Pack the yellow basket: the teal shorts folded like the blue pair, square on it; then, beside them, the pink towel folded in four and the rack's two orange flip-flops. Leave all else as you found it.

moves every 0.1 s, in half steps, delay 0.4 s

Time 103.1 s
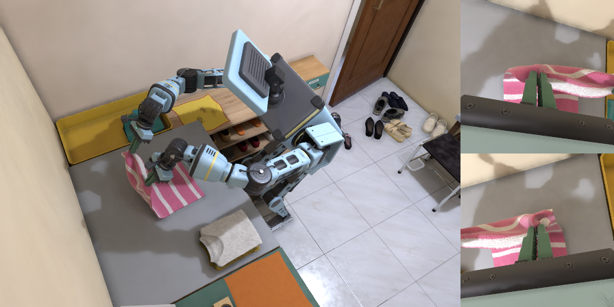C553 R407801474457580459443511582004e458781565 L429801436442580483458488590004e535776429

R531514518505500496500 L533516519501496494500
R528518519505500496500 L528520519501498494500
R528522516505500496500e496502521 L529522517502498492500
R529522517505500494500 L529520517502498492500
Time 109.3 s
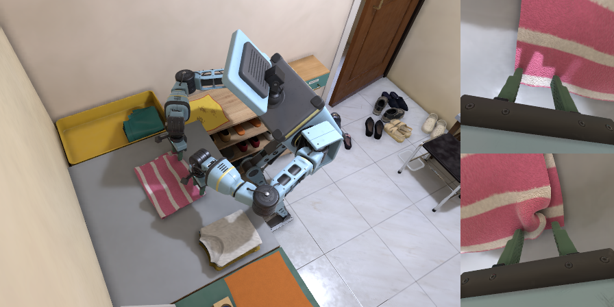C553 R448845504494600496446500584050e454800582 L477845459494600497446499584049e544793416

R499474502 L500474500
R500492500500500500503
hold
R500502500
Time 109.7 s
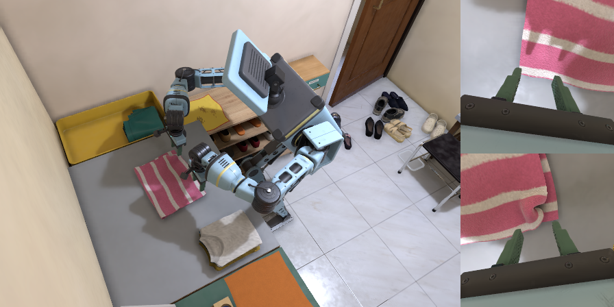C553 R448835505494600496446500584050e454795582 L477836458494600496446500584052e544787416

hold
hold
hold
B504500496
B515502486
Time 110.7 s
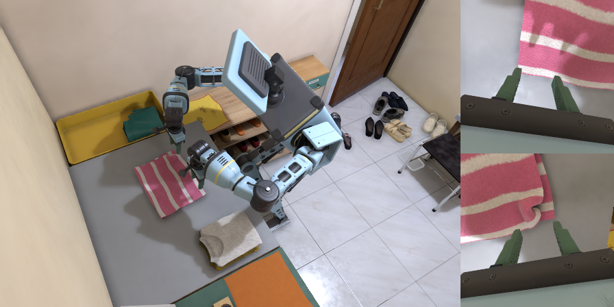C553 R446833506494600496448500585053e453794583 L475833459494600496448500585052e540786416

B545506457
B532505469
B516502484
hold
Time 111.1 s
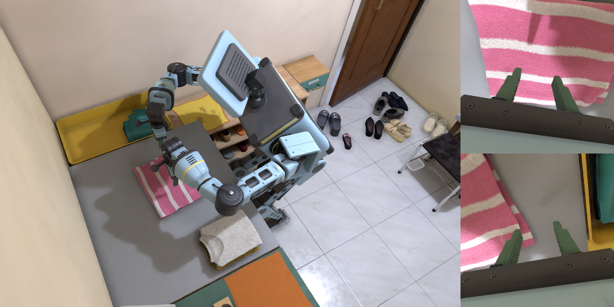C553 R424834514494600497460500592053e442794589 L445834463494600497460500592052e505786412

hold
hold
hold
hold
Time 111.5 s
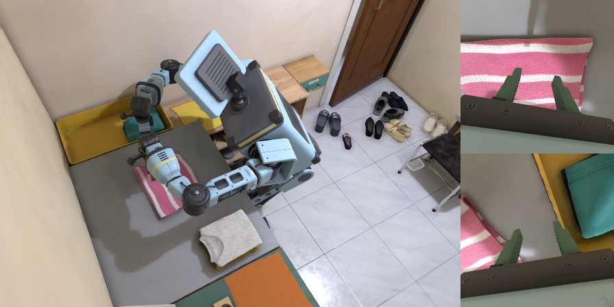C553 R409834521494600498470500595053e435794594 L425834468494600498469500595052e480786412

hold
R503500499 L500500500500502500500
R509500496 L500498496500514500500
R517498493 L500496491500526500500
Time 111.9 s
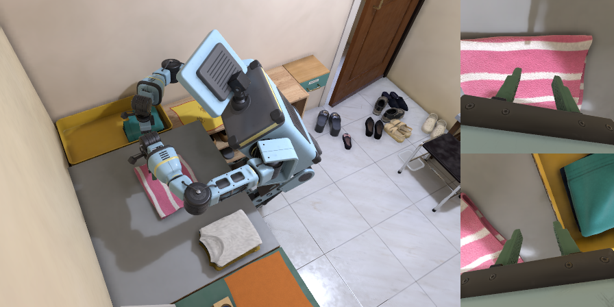C553 R410834521493600498469500595053e436794595 L427834469493600498469500595052e481786412

R521498490 L501496489500532500500
R522498491501498498500 L501496489501534498500
R522498491 L500494491499534497500
R521498490 L500494491498534499500
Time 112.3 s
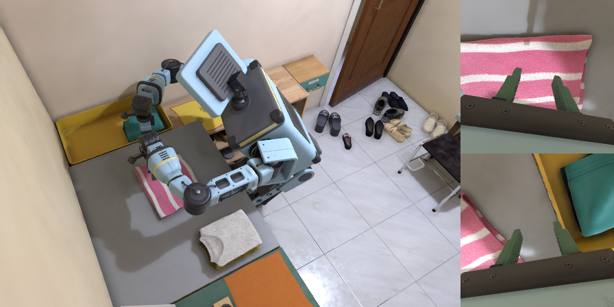C553 R411834521493600498469500595053e435794594 L427833469493600498474500596052e481786411

R522498489 L500496491500534500500
R523498489500498500500 L501496489500534500500
R522498491 L501496489500532500500
R521498490500500500503 L502496492500532500503e506494492
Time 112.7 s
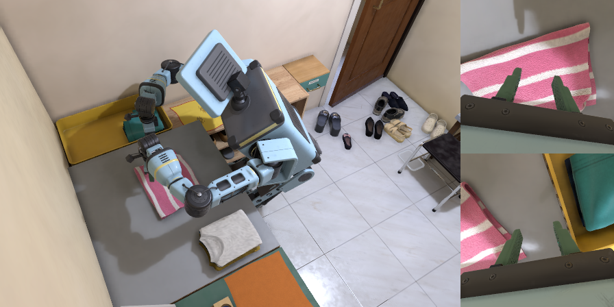C553 R415833519494600498469500595053e435794593 L427832466494600500498500600052e482786410

R521498490501500498500 L502496492499534497500
R522498491 L501494489499534497500
R521498490500498500500 L501496489500532500500
R521498490 L501496489500532500500
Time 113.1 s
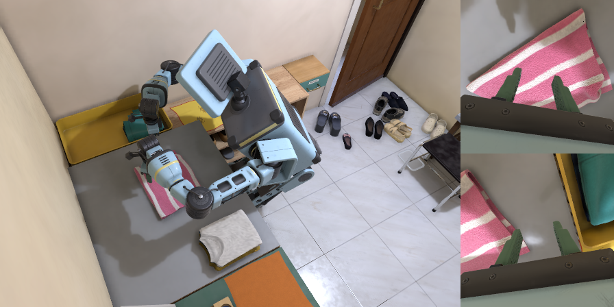C553 R420833517494600498468500595053e435794592 L427831464494600501524500597052e483787408

R522498491e499488493 L500494491500532500500
R523500489e499480493 L500496491500534500500
R522500484501498498500e499478488 L500500491498534499500
R524500479501494498500e498486481 L497502492498534499500
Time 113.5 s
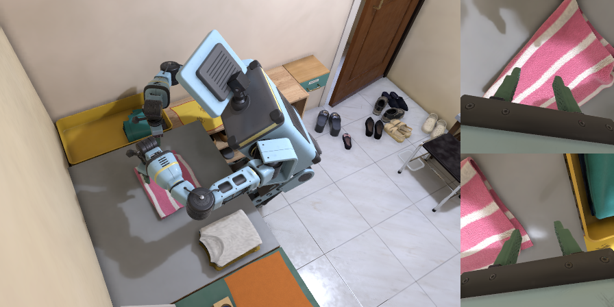C553 R425832515494600498467500595056e435794590 L427830462495600503548500588055e484786406

R525500477500494500500e498494481 L496502494500536500500
R525502477500494500500e498500481 L498504495500536500500
R523502476e498502477 L498504495498536499500
R525502477501496498500e499498475 L498504495498536499500
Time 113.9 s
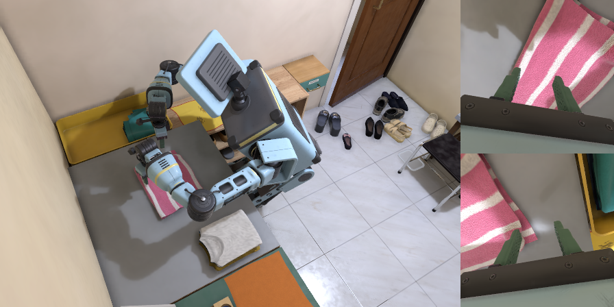C553 R430832512495600499466500594056e435791588 L427830460496600503568500573055e485786405

R525502477499494497500 L498502495498536499500
R525502477498494499500 L496502494500534500500
R525504477500494500500 L498506495500536500500
R523502476500494500500 L498504495498536499500
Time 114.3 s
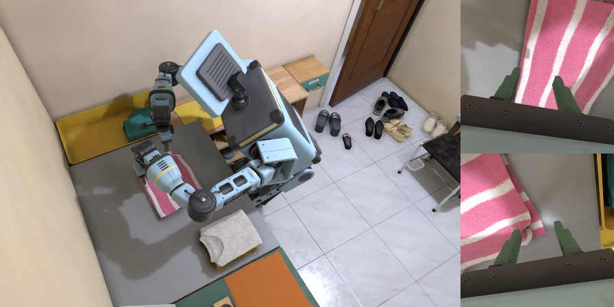C553 R435832507495600499463499593056e434790583 L427830459497600504586500552055e485787405

R523500476501496498500 L496502494498536499500
R525500477501496498500 L496502494500536500500
R524502479500494500500 L498504495500534500500e500494500
R525502477500494500500 L498504495498534499500
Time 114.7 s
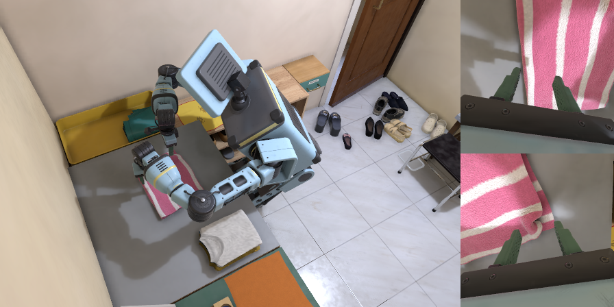C553 R441833502496600498459500591056e434790578 L426831458499600504596500526055e485788405

R520504479500496500500 L499504497500534500500
R515506479500496500500 L500508500500532500500
R514506478500494500500 L500508500500532500500
R514506478500494500500 L500508500500532500500
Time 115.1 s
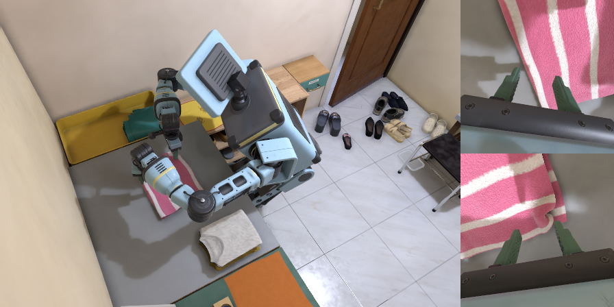C553 R446833497497600498455500589056e435790572 L426832456500600504600500499055e485788406

R513506480500496500500 L500508500500532500500
R513506480500496500500 L502508501500532500500
R513506480500494500500 L502510501500532500500
R514506478500494500500 L500510500500532500500
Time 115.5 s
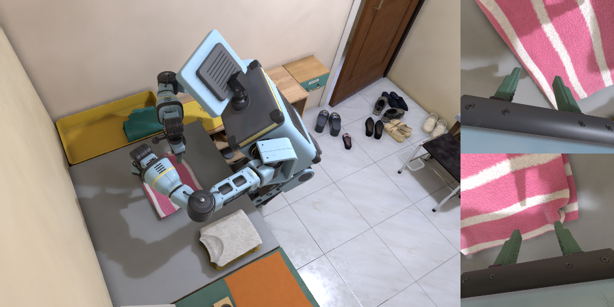C553 R450834492497600499452500588056e435790567 L425833456501600504597500474055e484788406

R514506478500494500500 L500508500500532500500
R513506480 L502508501500532500500
R513506480498496499500 L502508501500532500500
R514506478498494499500 L500508500500532500500e500496500
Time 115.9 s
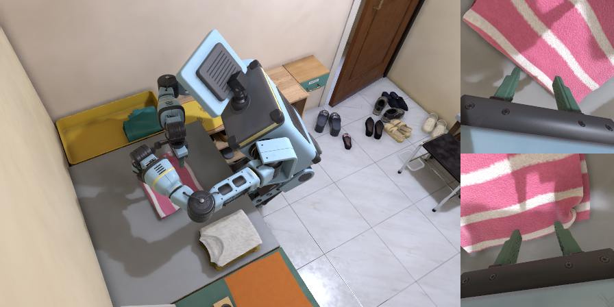C553 R453835487497600499448500586056e436791562 L426835456502600503587500451055e484790406

R514506478500494500500 L500508500500532500500
R513506480500496500500e506494479 L501508498500528500500
R506504488500498500500 L500504500500518500500
L500500500
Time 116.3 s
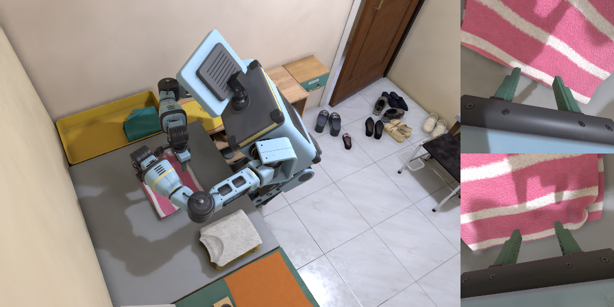C553 R456837483497600498445500584056e437792557 L426837456503600503573500431055e484791406

hold
hold
hold
hold
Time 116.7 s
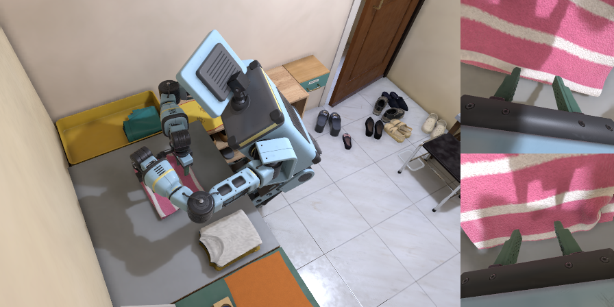C553 R458838479497600498443500582056e439791553 L426839456503600502558500418055e484791406

hold
R501500498
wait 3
R504512502500502500500 L499512502500502500500
R506522501 L499522502500504500500
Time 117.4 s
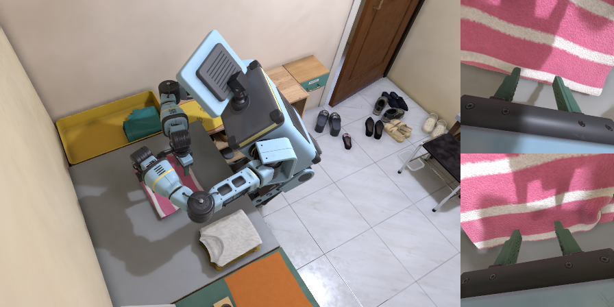C553 R458838478497600498443500582056e439791553 L426838456503600502557500418055e484791406

R506526501500504500500 L499526502500504500500
R507524499500504500500 L497524501500504500500
R504520500 L497520501
R502514501 L500514500
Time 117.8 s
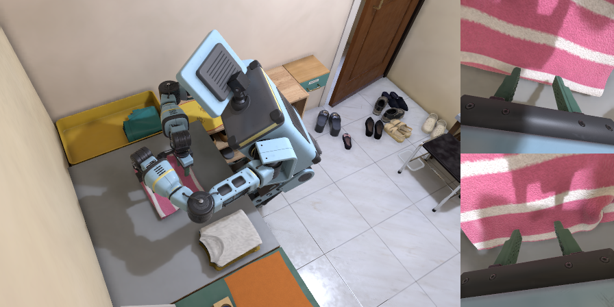C553 R459840479497600498443500582056e439792553 L426840456503600502557500418055e484792406

R500512500 L500512500
R500512500 L500512500
R500512500 L500514500
R500512500 L500512500
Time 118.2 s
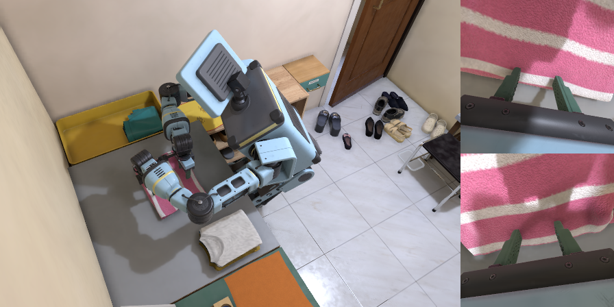C553 R460844479497600498445500583056e439795552 L425845456503600502555500416055e484794407

R500512500 L501512498
R500510500 L500510500
R500508500 L500508500
hold
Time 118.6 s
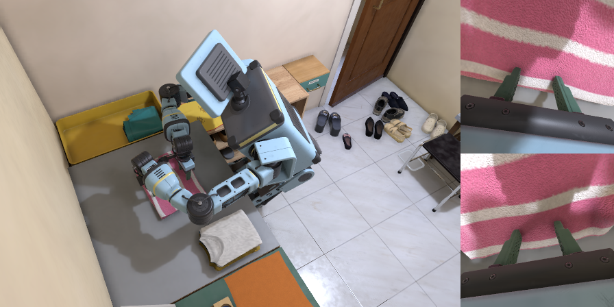C553 R460847479497600498445500583056e439796553 L426847456503600502555500416055e484796407

hold
R500508500500502500492 L500506500500500500493
hold
hold
hold
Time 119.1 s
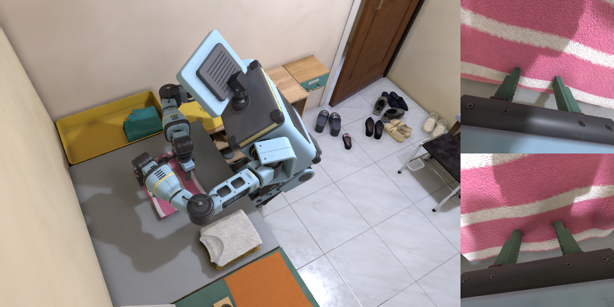C553 R460848478497600498445500583056e439797553 L426848456503600502555500416055e484797406

R499506502502498501493 L501504498498500499493
hold
L500506500
hold
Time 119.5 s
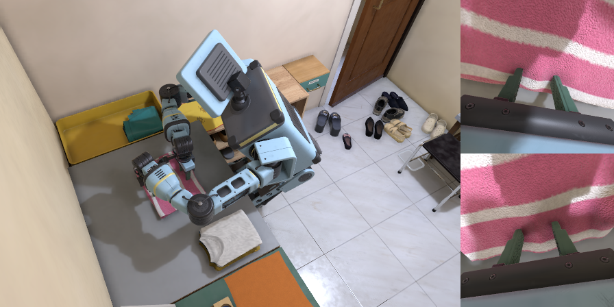C553 R460848478497600498446500584048e439797553 L426849456503600502555500416049e484797406

R499508502501500498492 L500506500501500498492
hold
hold
L500506500500500500500
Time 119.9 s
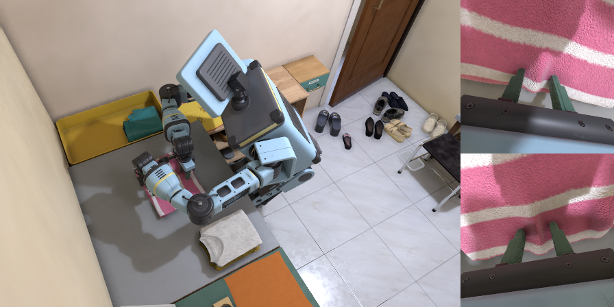C553 R460848478497600498445500583042e439797553 L426849456503600501555500416042e484796407

R500508500502500501493 L500506500500500500493
hold
hold
hold
R499508502500500500492 L498506499500500500492
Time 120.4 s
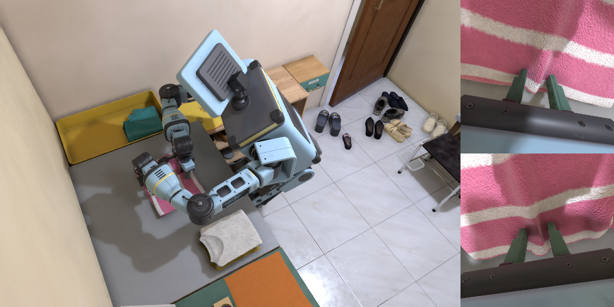C553 R460848478497600498445500583034e439797553 L426848456503600502555500416034e484797407

hold
hold
R500508500503500499490 L501506498501500498492
R500508500503500499490
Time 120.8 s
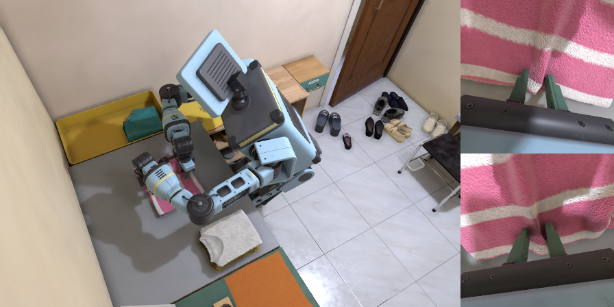C553 R460848478497600498445500584023e439797553 L426849456503600502555500416022e484797407

hold
R499508502500500500500
R499508502500500500492 L500506500500500500492
hold
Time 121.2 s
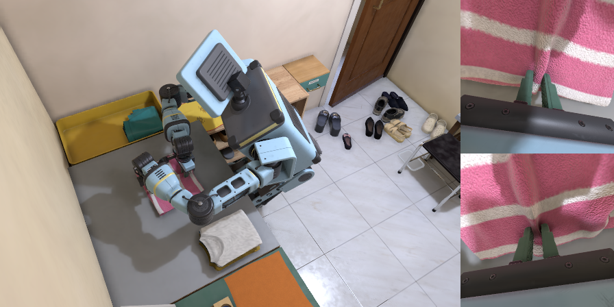C553 R460848478497600498445500584015e439797553 L426848456503600502555500416015e484797406

L499506497498500499497
hold
L500506500500500500497
R499508502500500500496 L500506500500498500504
R499508502500500500494 L501506498501500498490
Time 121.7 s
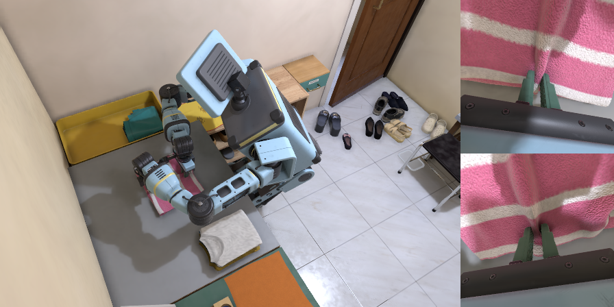C553 R460848478497600498445500584015e439797553 L426848456503600502555501416012e484797406

R499508502503500499494 L501506498501500498500
R499508502503500499500 L499506497500500500495
L498506499500500500495
L500506500498500499495
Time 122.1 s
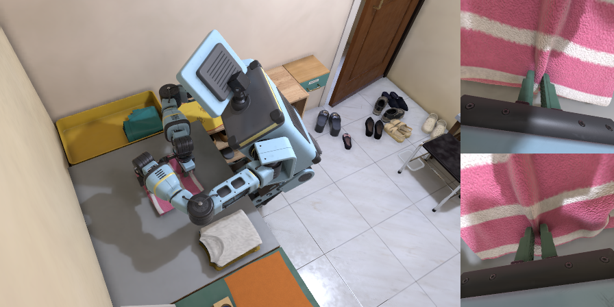C553 R460848478497600498445500584012e439797553 L426848456502600502555500416012e484797406

hold
hold
hold
hold
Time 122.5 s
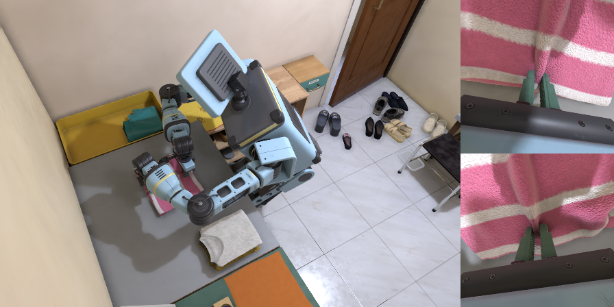C553 R460848478497600498445500584011e439797553 L426848456502600502555500416011e484797406

R497486501 L498484499
R497464501 L496462498e500474500
R496452500500500500495 L496448500
R497448501500500500495 L497446501
R497448501500500500495 L497448501
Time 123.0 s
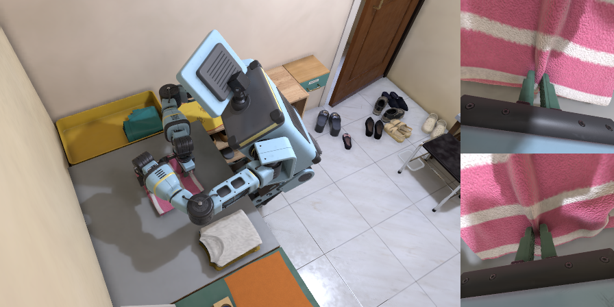C553 R460847478497600498445500584011e439797553 L426848456503600501555500416011e484797407

R496448500 L498448499501498498500
R488446505500492500500e499466506 L495446497503492499500
R479444514501484498500e497462514 L490444497502486501500
R474442516500482500500e498450521 L490442497500482500500
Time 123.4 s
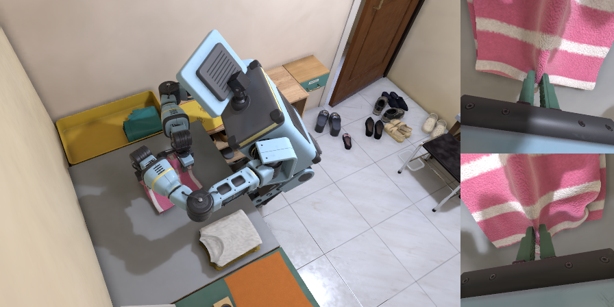C553 R459837479497600498445500584009e439792553 L425837456503600501555499416010e483791407

R474442516500482500500e500448522 L490444497501480498500
R474444516500482500500e499456520 L491444495501480498500
R472448515500480500500e503458521 L491448495501480498500e499460511
R468466519502476501500e502460526 L492464498502478501500e504458505
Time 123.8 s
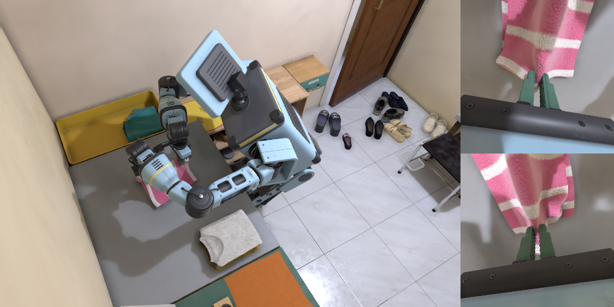C553 R456825480497600498439500579009e438785554 L423825456503600503561500420010e483786408

R464484527504472502500e498476526 L493484501504474505500e511476496
R463494528504472502500 L495496502504472505500
R461496527504472505500 L494498504504470505500
R461496527504470505500 L495496506504470505500
